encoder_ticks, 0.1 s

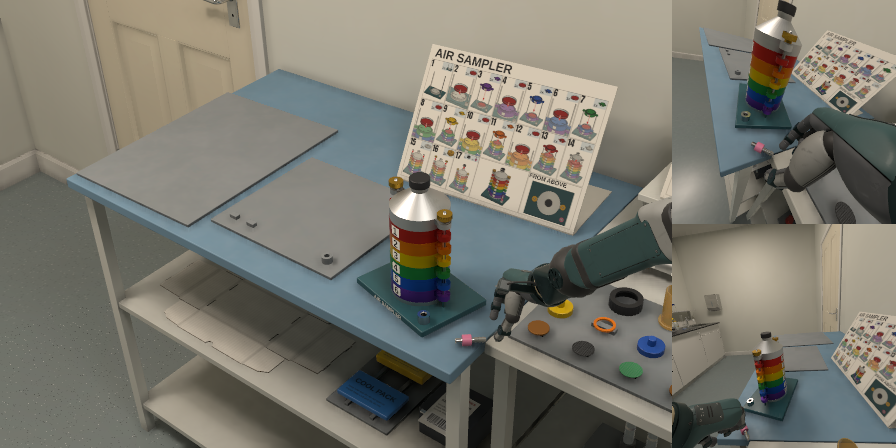R joints -95 48 88 2 33, -30 686 82, -34 12 -93, 35 94 0, 22, tips 15 21 124, 16 73 126, 6 43 74. Torso joints 670. Base. Camera -630 -339 1085, 26 79 -56, 94 -34 -6
968,2597,3047,2074,2420,22,15,21,124,16,73,126,6,43,74,670,0,0,2048

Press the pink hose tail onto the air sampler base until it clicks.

957,2654,2969,2095,2419,22,15,21,124,16,73,126,6,43,74,670,0,0,2048
